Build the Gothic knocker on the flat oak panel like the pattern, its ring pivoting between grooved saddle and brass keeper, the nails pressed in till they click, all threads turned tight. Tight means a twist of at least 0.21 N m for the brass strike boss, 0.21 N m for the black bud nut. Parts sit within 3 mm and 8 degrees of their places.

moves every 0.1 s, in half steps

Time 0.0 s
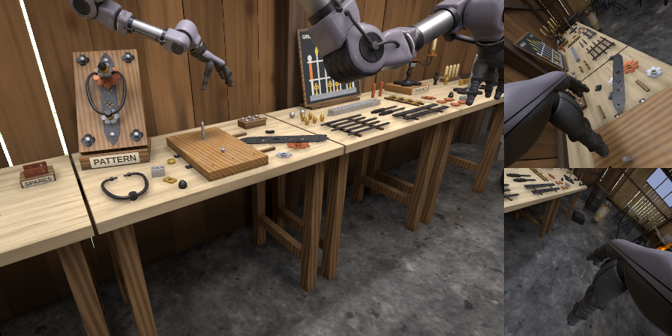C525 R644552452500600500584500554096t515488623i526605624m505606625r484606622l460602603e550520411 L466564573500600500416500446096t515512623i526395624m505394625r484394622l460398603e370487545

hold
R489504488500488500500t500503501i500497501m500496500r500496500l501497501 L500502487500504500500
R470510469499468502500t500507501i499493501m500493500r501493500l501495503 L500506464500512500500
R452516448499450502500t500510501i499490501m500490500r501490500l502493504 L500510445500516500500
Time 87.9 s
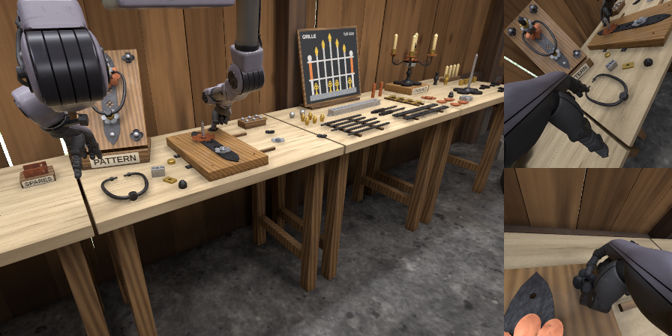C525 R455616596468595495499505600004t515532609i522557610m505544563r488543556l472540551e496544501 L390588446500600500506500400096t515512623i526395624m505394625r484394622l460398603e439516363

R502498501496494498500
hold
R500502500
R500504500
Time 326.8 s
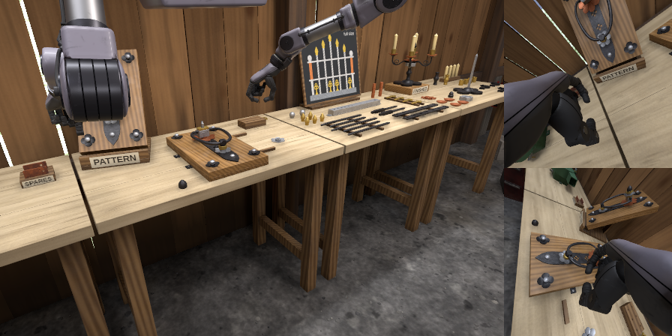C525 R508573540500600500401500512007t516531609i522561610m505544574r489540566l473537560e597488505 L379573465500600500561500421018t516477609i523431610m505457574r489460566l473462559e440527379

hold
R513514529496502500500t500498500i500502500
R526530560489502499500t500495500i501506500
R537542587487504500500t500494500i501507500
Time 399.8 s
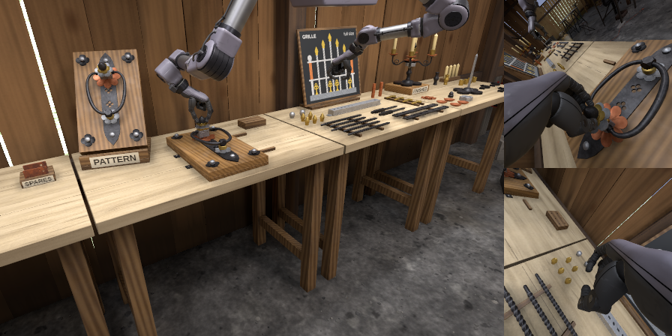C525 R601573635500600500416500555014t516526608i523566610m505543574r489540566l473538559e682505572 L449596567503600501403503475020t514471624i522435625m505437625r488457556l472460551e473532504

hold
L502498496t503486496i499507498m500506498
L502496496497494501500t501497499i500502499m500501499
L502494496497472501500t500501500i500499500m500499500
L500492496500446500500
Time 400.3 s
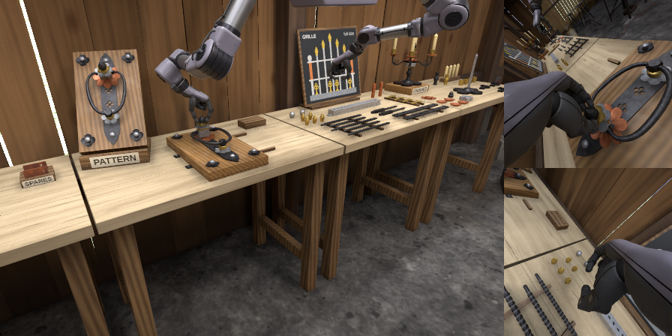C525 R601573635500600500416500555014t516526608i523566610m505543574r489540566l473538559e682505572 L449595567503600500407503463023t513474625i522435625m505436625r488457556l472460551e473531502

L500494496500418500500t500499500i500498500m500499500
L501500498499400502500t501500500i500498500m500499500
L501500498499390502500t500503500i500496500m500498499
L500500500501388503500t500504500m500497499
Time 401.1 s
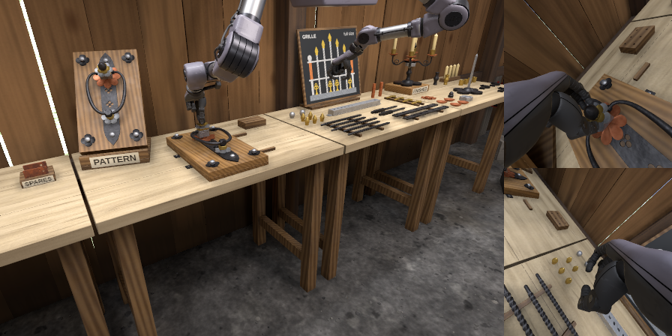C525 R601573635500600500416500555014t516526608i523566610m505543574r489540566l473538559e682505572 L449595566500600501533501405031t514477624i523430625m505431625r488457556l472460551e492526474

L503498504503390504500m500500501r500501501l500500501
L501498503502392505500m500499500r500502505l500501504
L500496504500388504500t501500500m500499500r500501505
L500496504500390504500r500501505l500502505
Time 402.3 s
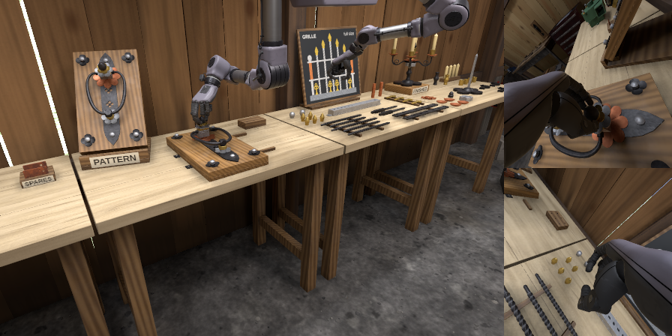C525 R601573635500600500416500555014t516526608i523566610m505543574r489540566l473538559e682505572 L449596567499600497548503588027t515474625i522432625m505432625r489460566l473462559e518546529

L498500499499460502500t500495500i500504500m500504500
Lt501500500i500504500m500504500
Li500504500m500504500
Li500499500m500504500
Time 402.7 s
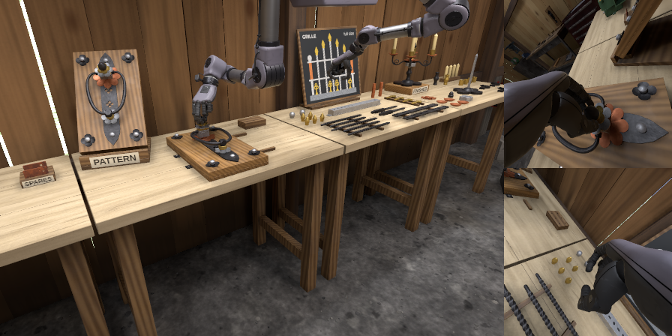C525 R601573635500600500416500555014t516526608i523566610m505543574r489540566l473538559e682505572 L449596566499600497538503592024t515475625i522435625m505437625r489460566l473462559e514546532

L498500499500500500500m500505500
Lt501490498i500505499m500503499
L499500502500502500500t502473491i499513496m500509495r500500498l500500498
L499500502500512500500t502472491i499514496m500510495r500500497
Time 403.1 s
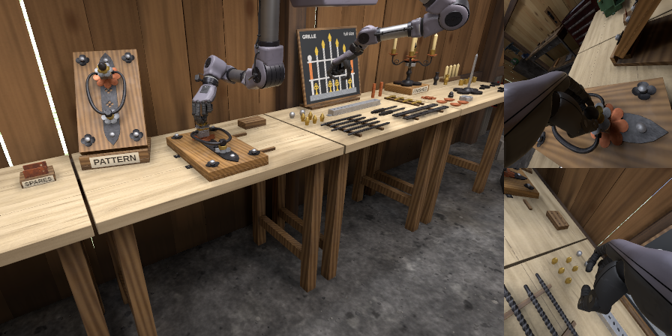C525 R601573635500600500416500555014t516526608i523566610m505543574r489540566l473538559e682505572 L449596567499600497539503592020t515472624i522436625m505438625r489460565l473462558e514546532

L500498500500528500500t503471490i499513496m500512495l500500497
L498498499500550500500t504468487i499516494m500514493r500500497
L498500499500566500500t505464484i499518493m500517491r500500497l500500498
L498498499500572500500t505462483i498520493m500518491l500500498
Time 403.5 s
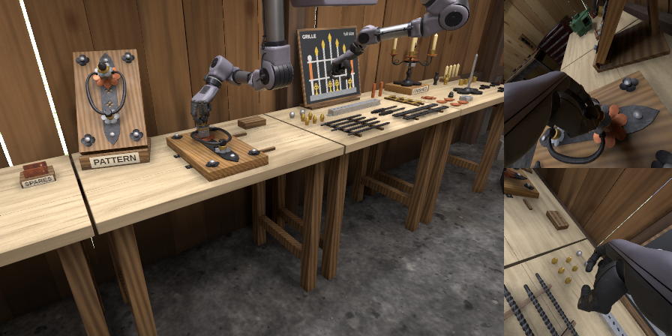C525 R601573635500600500416500555014t516526608i523566610m505543574r489540566l473538559e682505572 L449596567498600497571503570019t514472624i522437625m505438625r489460561l473462556e521546526

L498498499502576501500t506458479i498522491m500520489r500500497l500500498
L498498499502576501500t507455476i498524490m500521488l500500498
L498498499501576503500r500499497l500499498
L498498499502576501500l500499498
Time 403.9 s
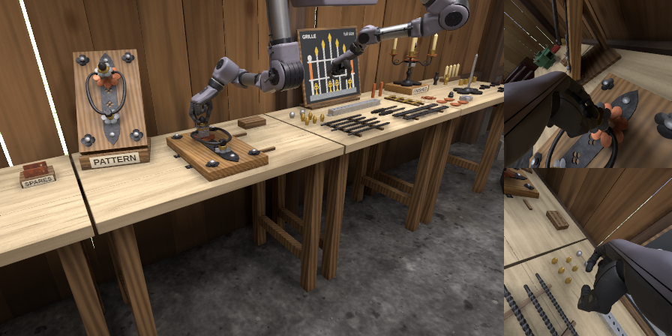C525 R601573635500600500416500555014t516526608i523566610m505543574r489540566l473538559e683505572 L449596567497600499598503522018t514471624i522436625m505438625r488459558l473462553e527545512

L496498498502576501500r500499498l500499498
L496498500500572500500
L497498501500566500500
L497498501502556501500r500499499l500499499
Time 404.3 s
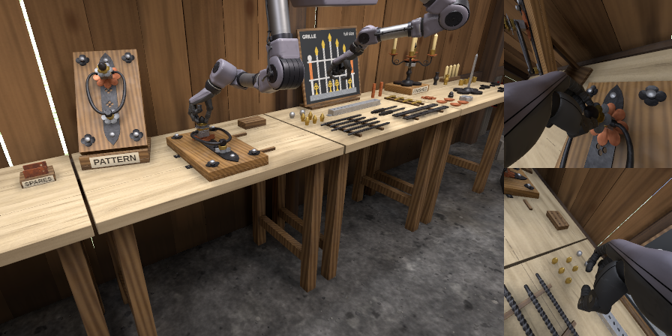C525 R601573635500600500416500555014t516526608i523566610m505543574r489540566l473538559e683505572 L449596566497600500596503472018t514471624i522436625m505439624r488459557l473461552e525541498

L497498501502546501500
L498498504502542501500
L498498504503538499500
L498498504501536498500
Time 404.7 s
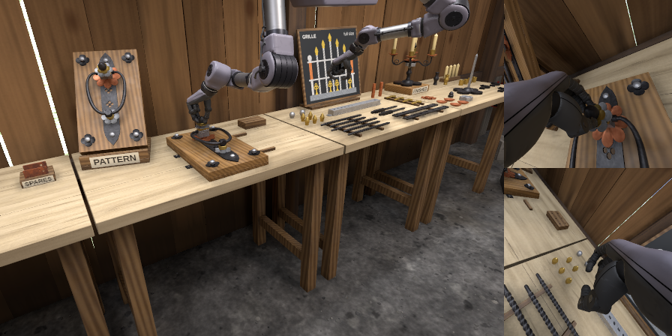C525 R601573635500600500416500555014t516526608i523566610m505543574r489540566l473538559e683505572 L448596566497600502583503445018t514471624i522436625m505440624r488458556l472460551e519538488

L498498504500534500500
L500498504502534501500
L500498504502532501500
L500498504500524500500i498525489m500519490r500499500
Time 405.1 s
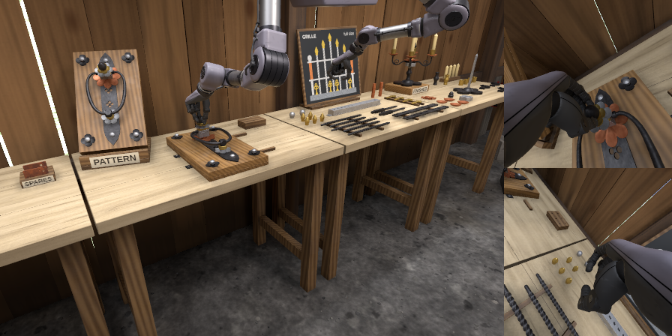C525 R601573635500600500416500555014t516526608i523566610m505543574r489540566l473538559e682505572 L448596566497600502568504427018t515471624i522436625m505440624r488458556l472460551e513535483

L500498504501514498500
L500498504501510498500
L500498504500510500500
L502498505502510501500
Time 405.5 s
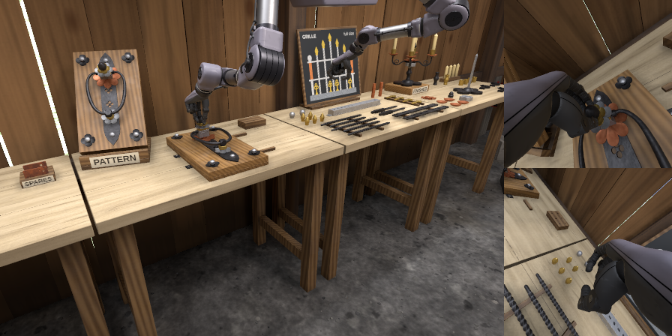C525 R601573635500600500416500555014t516526608i523566610m505543574r489540566l473538559e682505572 L448596566497600502562503422018t516471624i522436625m505440624r488457556l472460551e510534481

L502498505502510501500
L500498504501510498500
L502498505501510498500
L502498505500510500500
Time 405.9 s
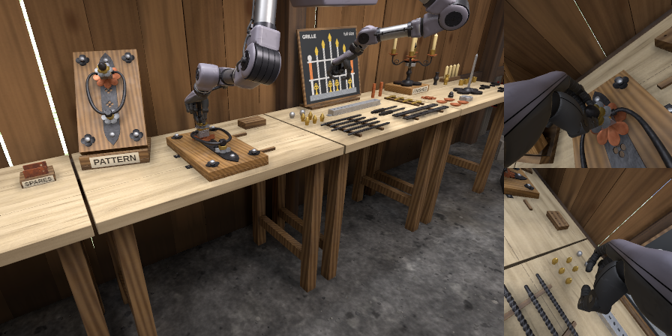C525 R601573635500600500416500555014t516526608i523566610m505543574r489540566l473538559e682505572 L448596566498600502557503418018t516471624i522436625m505441624r488457556l472460551e507532479

L502498505500508500500
L502498505500508500500
L502498505503510499500
L502498505503510499500
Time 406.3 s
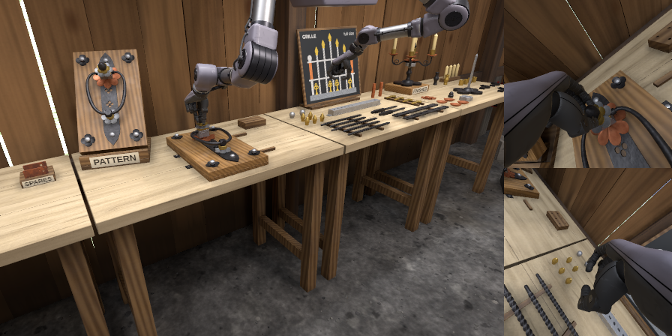C525 R601573635500600500416500555014t516526608i523566610m505543574r489540566l473538559e682505572 L448596566498600503551504414018t516471624i522436625m505441624r488457556l472460551e505531478

L502498505500510500500
L502498505500510500500
L502498505501510498500t503456476i498526489m500517491
L502498505501508498500
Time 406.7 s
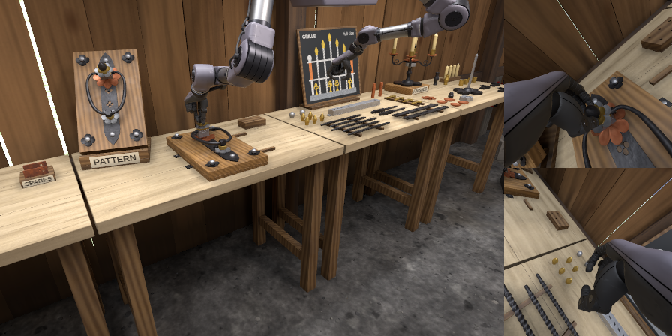C525 R601573635500600500416500555014t516526608i523566610m505543574r489540566l473538559e682505572 L448596567498600503545503411018t516471624i522436625m505441624r488457556l472460551e502530477

L502498505500508500500
L503498504502510501500
L503498504501510498500
L502498505501510498500
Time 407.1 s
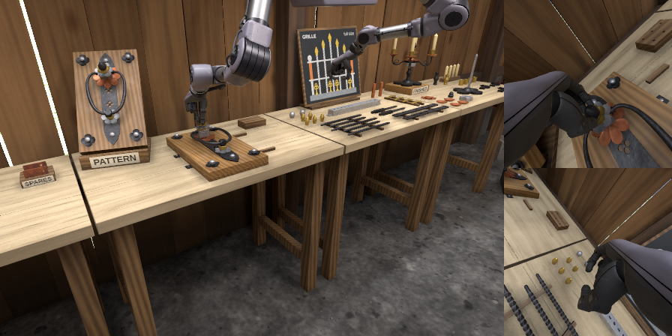C525 R601573635500600500416500555014t516526608i523566610m505543574r489540566l473538559e682505572 L448596567498600503540503408017t515471624i522436625m505441624r488457556l472460551e500529476

L502498505500510500500
L502498505500510500500
L501500503500498500500
hold
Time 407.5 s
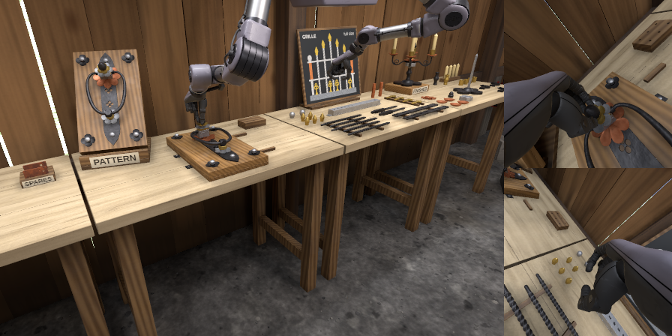C525 R601573635500600500416500555014t516526608i523566610m505543574r489540566l473538559e682505572 L448596567498600503538503408017t514471624i522436625m505441624r488457556l472460551e499529476

hold
hold
hold
L501500503501512498500
L501500503501524498500
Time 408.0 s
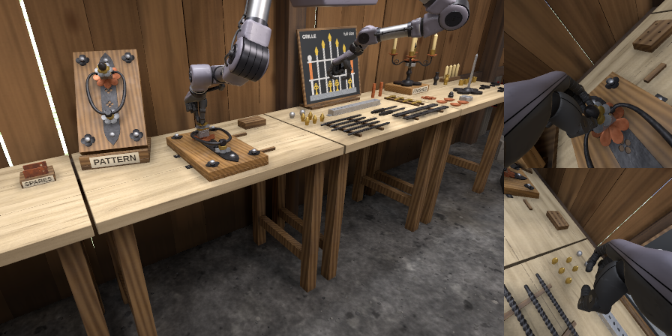C525 R601573635500600500416500555014t516526608i523566610m505543574r489540566l473538559e682505572 L448596567498600503535504407017t514471624i522436625m505441624r488457556l472460551e498528476

L501500503500528500500
L503500504500526500500
L509500504501520498500t514460478i498528488m500515491
L511504496497512496500t512474485i498524489m500515492
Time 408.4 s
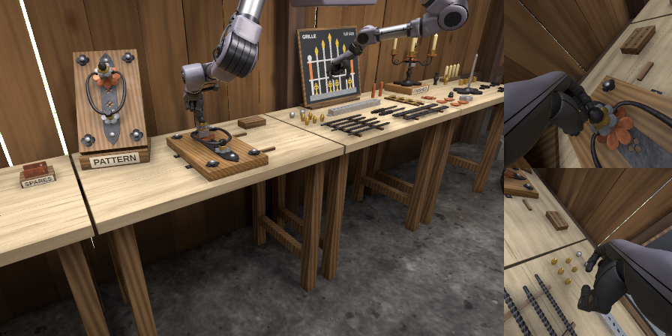C525 R601573636500600500416500555014t516526608i523566610m505543574r489540566l473538559e682505572 L447595569497600505518505402000t508449616i521444624m505445622r488457556l472460551e491526475

L511504487497510496500t511477487i498520491m500518491
L512506486497508496500t511477486i498520491m500520490
L512506486497508496500t510476485i498521490m500522488
L512508486496510498500i498522490m500523488
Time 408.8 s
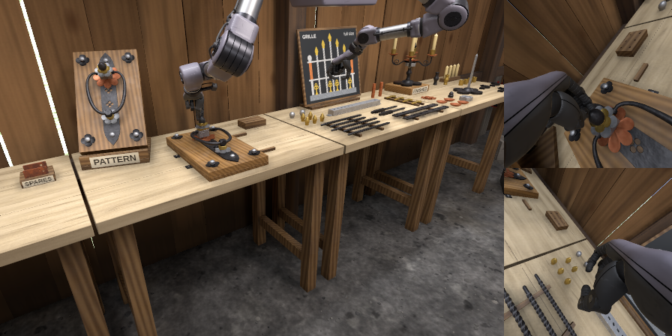C525 R601573636500600500416500555014t516526608i523566610m505543574r489540566l473538559e682505572 L447595569498600505511505401000t510447617i521446624m505443624r488457556l472460551e489525475

L510508485496516498500t510476484m500524487
L510508485496522498500
L509510482496526498500t510474483i498522489m500524487
L509510482496528496500
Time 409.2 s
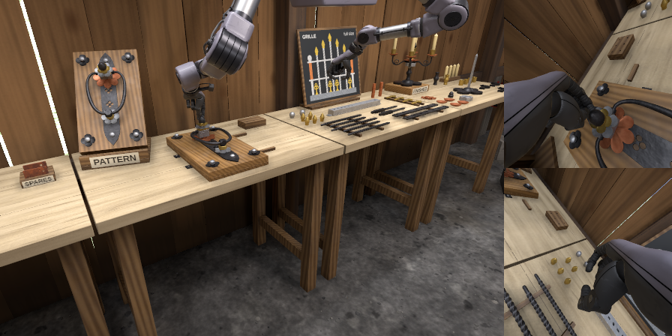C525 R601573636500600500416500555014t516526608i523566610m505543574r489540566l473538559e682505572 L447595570498600506497506400000t510448618i521447624m505443625r488457556l472460551e484523475

L507510481495528497500m500525486
L504510482496528498500t510473482i498522489
L505510480496528498500
L505510480495528497500m500525485
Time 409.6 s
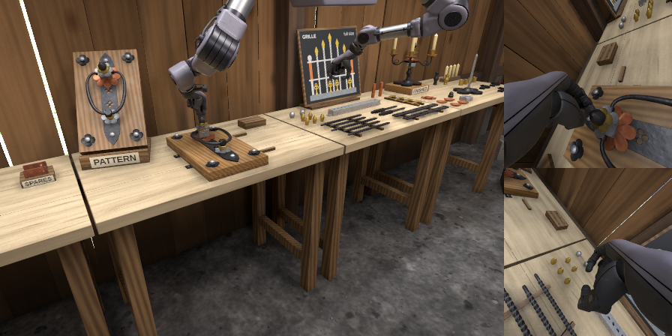C525 R601573636500600500416500555014t516526608i523566610m505543574r489540566l473538559e682505572 L447595570499600506476506403000t510447618i521447624m505443626r488457556l472460551e478521477

L505512480495528497500t510473481i498523488
L505512480495526497500m500526485
L506510479495516497500
hold
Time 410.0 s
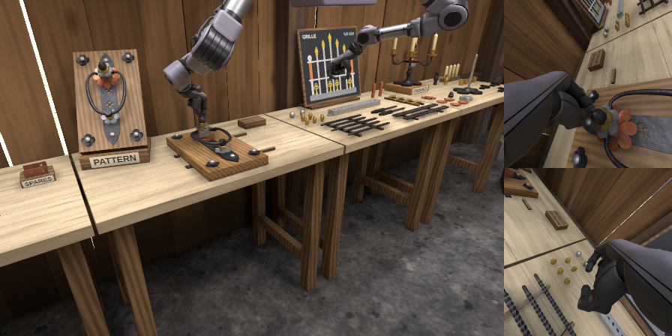C525 R601573636500600500416500555014t516526608i523566610m505543574r489540566l473538559e682505572 L447595570500600506461506408000t510448618i521448624m505444626r488457556l472460551e475521480

hold
L502502492500500500500t510472481
Lt511473480m500525485
Li498520489
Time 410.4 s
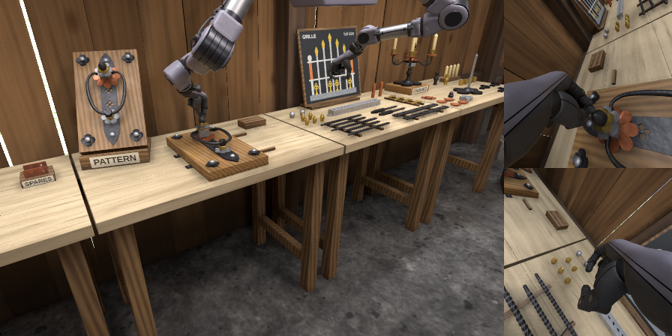C525 R601573635500600500416500555014t516526608i523566610m505543574r489540566l473538559e682505572 L448594571500600507460507408000t510448618i521450624m505444626r488457556l472460551e475522480

Lm500524486
Lt511474479
L500500496500500500500t510478483i499516491m500521488r500499498l500499499
Lt509485489i499512494m500517491l500499498
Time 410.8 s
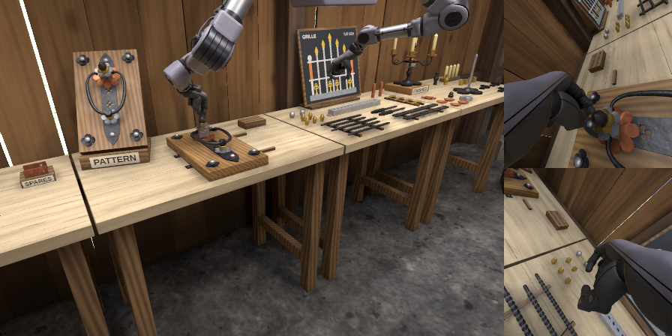C525 R601573635500600500416500555014t516526608i523566610m505543574r489540566l473538559e682505572 L448594571500600508460508409000t510449618i521452623m505444626r488456555l472460550e475522480

Lt508492494i499507497m500513494r500499498
Lt507499498i500502500m500509497r500499498l500499498
L501500498500500500500t506506502i500498502m500504500r500499498
L500500500t504510503i500496502m500500501r500499500l500499500
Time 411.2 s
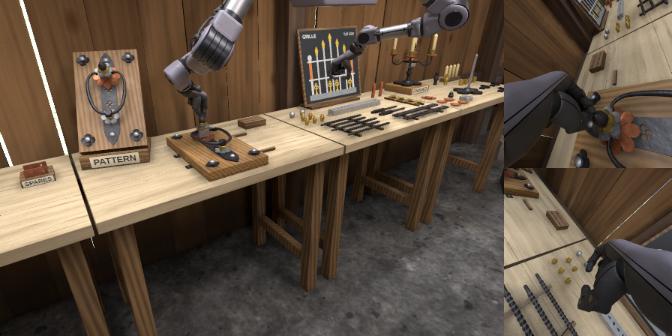C525 R601573635500600500416500555014t516526608i523566610m505543574r489540566l473538559e682505572 L448594571500600509460508409000t512454619i521451624m505446626r488456553l472459548e475522480

Lr500501503l500501503
Li500497501r500502504l501502504
Lm500501499r500502505l501502504
Ll500502503
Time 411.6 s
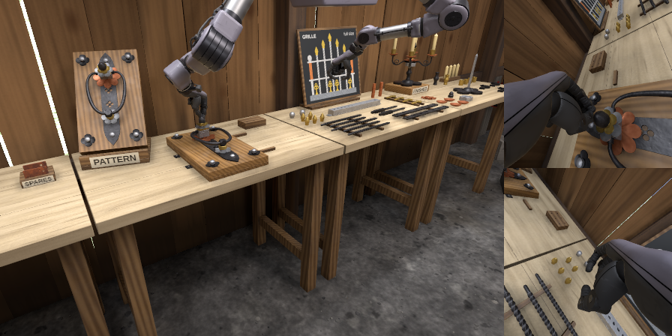C525 R601573635500600500416500555014t516526608i523566610m505543574r489540566l473538559e682505572 L447594572500600509460508409000t514457619i521446626m505446626r488458558l472461552e475522480

Li500501500m500502499r500501503l500501502
L502504492498500499500t502505502i500499500m500500499l500501502
L502506487495500497500t502512503i501493501m500493501r500501503l500501503
L501508485t502519503i501486501m500485501r500501505l500501505
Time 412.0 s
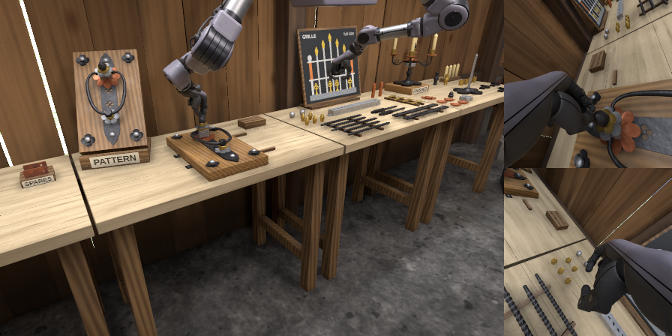C525 R601573635500600500416500555014t516526608i523566610m505543574r489540566l473538559e682505572 L447594571500600508460507409000t514456619i521443626m505444626r489459561l473462555e475522481

L503508486t501523504i502483501m500484501r500501506l500501505
L503502486496500500500t501525505i501489499m500489499
L504492484t502528506m500495499
L504484484t503527506
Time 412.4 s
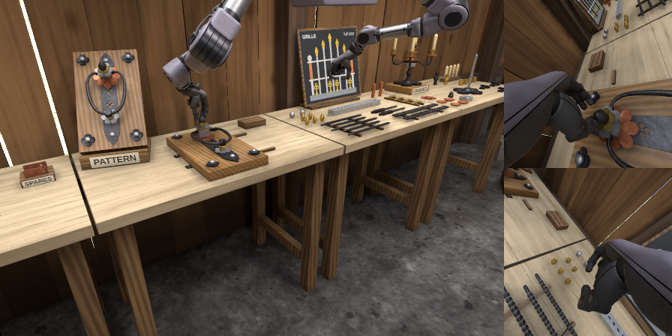C525 R601573635500600500416500555014t516526608i523566610m505543574r489540566l473538559e682505572 L447592569500600506460505409034t515479623i523430626m505430625r489460566l473463560e474520480

L504478496t504517503
L498472504t500498501
L499472502t499491500
L501478498t498488500
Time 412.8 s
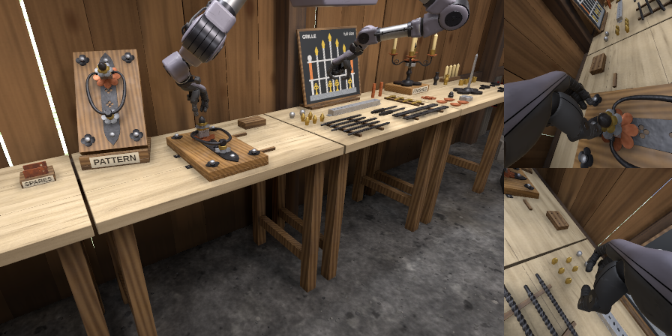C525 R601573635500600500416500555014t516526608i523566610m505543574r489540566l473538559e683505572 L448587570500600506460505408037t516482625i523429626m505430625r489460566l473463560e470515477

hold
hold
L500500500
hold
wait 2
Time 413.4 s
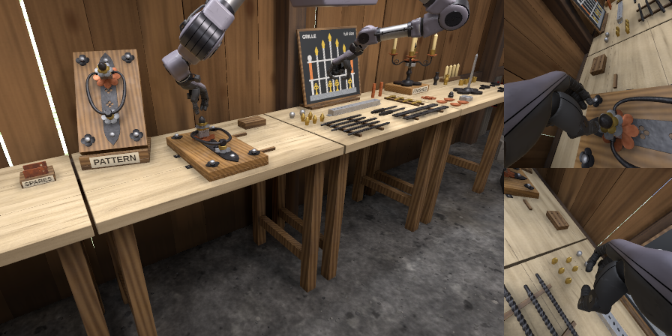C525 R601573635500600500416500555014t516526608i523566610m505543574r489540566l473538559e682505572 L448586570500600506460505408032t515477625i523429626m505430625r489460566l473463560e469514476

L504512493
L506524487
L507530486
L505530489
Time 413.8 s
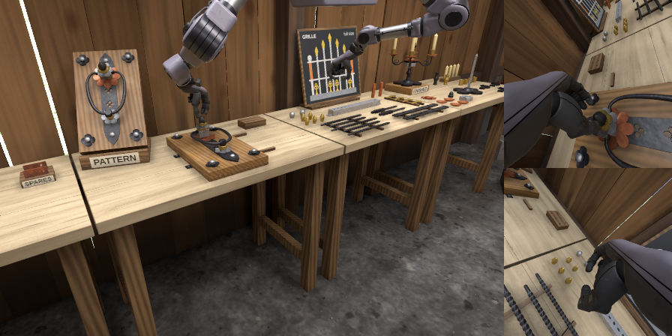C525 R601573635500600500416500555014t516526608i523566610m505543574r489540566l473538559e682505572 L449590568500600506460506408032t515477625i523429626m505430625r489460566l473463560e471515476

L501530494
L501528498500496500500
L499514502496478498500
L499498502495456497500
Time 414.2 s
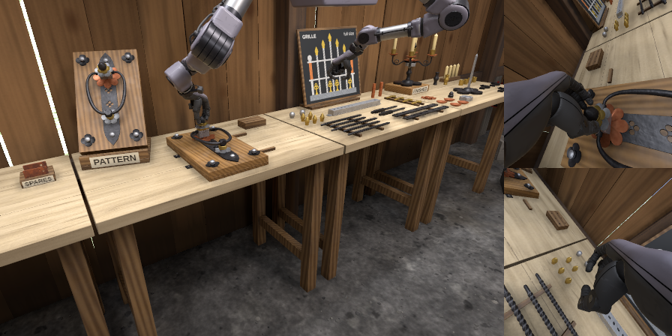C525 R601573635500600500416500555014t516526608i523566610m505543574r489540566l473538559e682505572 L449595567501600505466505406032t515477625i523429626m505430625r489460566l473463560e476520477

L500496500496436498500
L503500499498420499500
L504504502500414500500
L503504504499414502500t500496500i500503500m500502500
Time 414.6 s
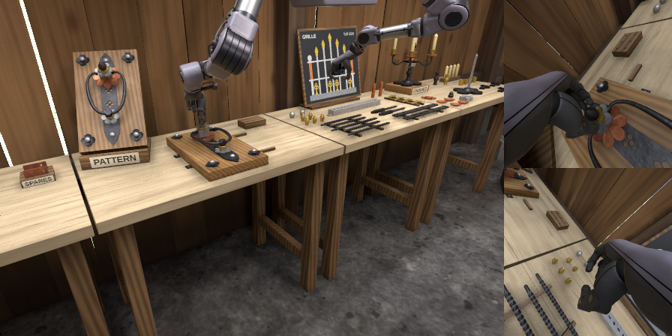C525 R601573635500600500416500555014t516526608i523566610m505543574r489540566l473538559e682505572 L449595567501600503519503402032t515477625i523429626m505430625r489460566l473463560e491525474

L502502501499426502500t500493500i499506500m500505500
L500502500501444503500i499506500m500505500
L498502499501468503500t500498500i499507500m500505500
L499500502499488502500i500502499m500505500
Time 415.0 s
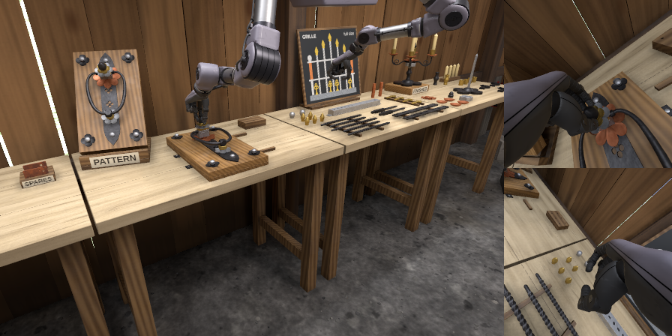C525 R601573635500600500416500555014t516526608i523566610m505543574r489540566l473538559e682505572 L449595567499600503558503418023t514473625i522435626m505434625r489460566l473463560e507532479

Lt501495499i500503499m500501500
Lt503476493i499510497m500507497r500500498l500500499
Lt505460482i498519493m500515492r500500497l500500497
L500500500t507451472i498525489m500522488
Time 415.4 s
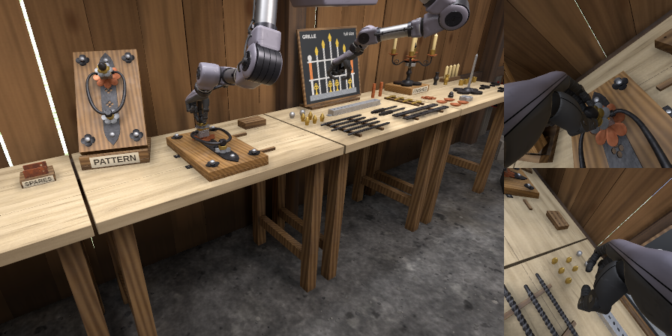C525 R601573635500600500416500555014t516526608i523566610m505543574r489540566l473538559e682505572 L449596567498600502558503419020t514471625i522436626m505436625r489460565l473463559e508533479

L499500502500502500500t507453473r500500497
L499498502500512500500t507454474i498526489r500500497l500500498
L499498502500522500500l500500498
L497498501500526500500r500500497l500500498
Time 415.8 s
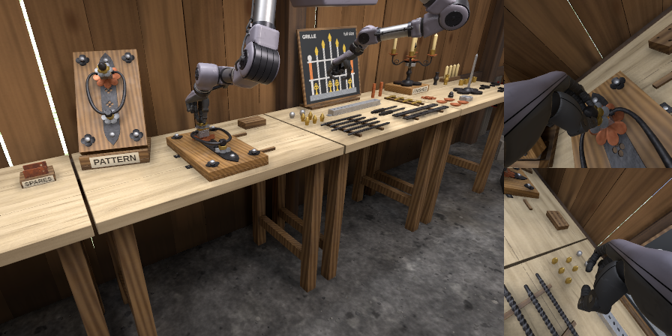C525 R601573635500600500416500555014t516526608i523566610m505543574r489540566l473538559e682505572 L449596567499600502552503414018t515470624i522436625m505437625r489460561l473463556e505531478

L499498502500528500500l500500498
L499498502500528500500r500499497l500499498
L499498502500528500500
L501500503501522498500
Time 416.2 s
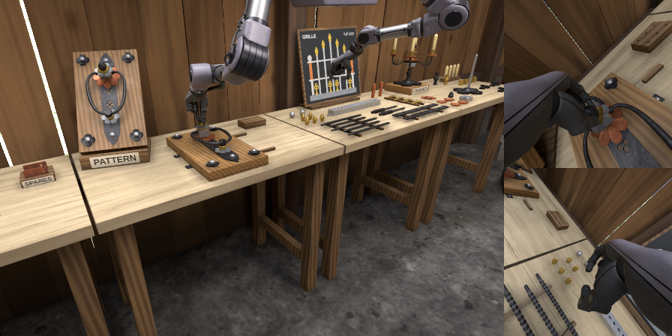C525 R601573635500600500416500555014t516526608i523566610m505543574r489540566l473538559e682505572 L449596567499600502537503407018t518469624i522435626m505437625r489460558l473462553e498528476

L501498503503514499500t502454474r500499498l500499498
L501498503502510501500
L501498503500510500500
L501498503500510500500t500454474r500498499l500499499
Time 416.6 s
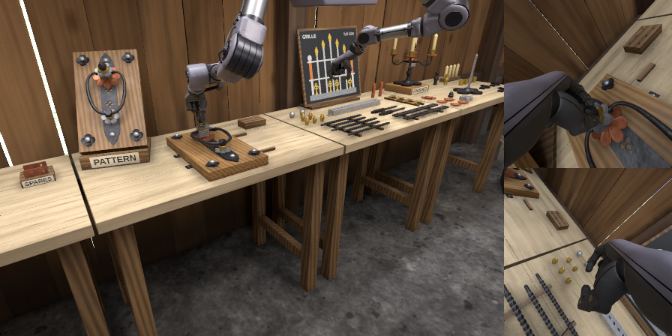C525 R601573635500600500416500555014t516526608i523566610m505543574r489540566l473538559e682505572 L449596567499600503527503404018t519469624i522435626m505437625r488458556l473461551e495527475

L501498503500512500500
L500500500500496500500
hold
hold
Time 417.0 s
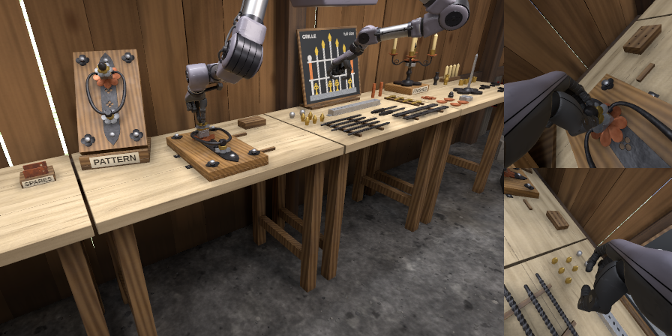C525 R602573635500600500416500555014t516526608i523566610m505543574r489540566l473538559e682505572 L449596567499600503528503404018t517469624i522435626m505437625r488457556l472460551e495527475

L499500502
Lt501455475
L499500502500508500500
L499500502500518500500
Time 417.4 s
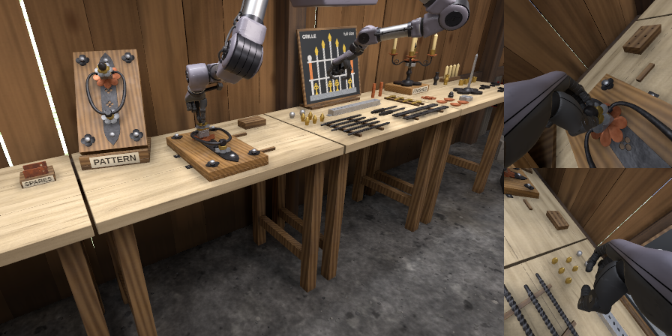C525 R601573635500600500416500555014t516526608i523566610m505543574r489540566l473538559e682505572 L449596567499600503526503403018t517469624i522435626m505437625r488457556l472460551e494526475

L499500502500526500500
L499500502500530500500
L501500503500530500500
L502500501500530500500
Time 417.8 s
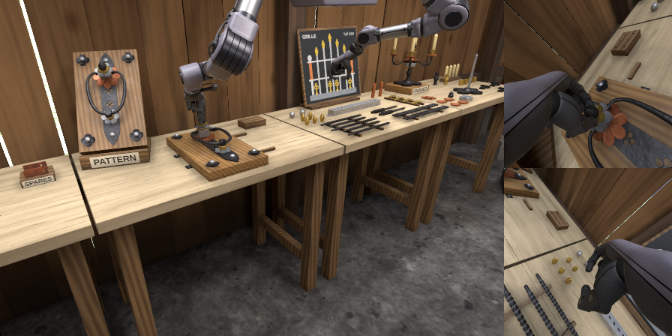C525 R601573635500600500416500555014t516526608i523566610m505543574r489540566l473538559e682505572 L448596566500600503507503400018t514469624i522435626m505438625r488457556l472460551e487524474

L502500501500494500500
hold
L504500500t512459478i498529487m500518490
Lt518464480i498525490
